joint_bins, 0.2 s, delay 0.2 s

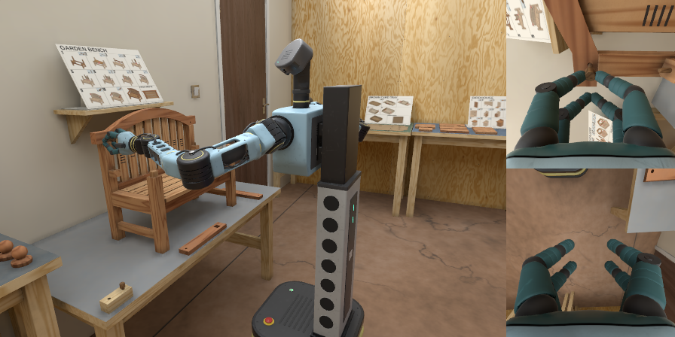R joints -61 50 85 134 89 -115 5, 215 -470 298, 0 0 -100, 100 -1 0, 44, tips 19 -30 131, 19 30 131, -19 30 131, -19 -30 131. L joints 48 71 -47 103 -2 -28 80, 670 387 432, 100 3 1, 1 0 -100, 10, tips 19 13 130, 19 -13 131, -19 -4 131, -19 7 130. Torso joints 597. Base. Camera -411 1147 648, 49 -83 -27, -86 -50 -3

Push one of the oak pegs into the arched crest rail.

128 128 128 128 128 128 128 101 128 128 128 128 128 128 128 128 128 128 128 128 131 125 127 124 130 129 125 0 128 128 128 128 128 128 128 128 128 128 128 128 128 128 128 128
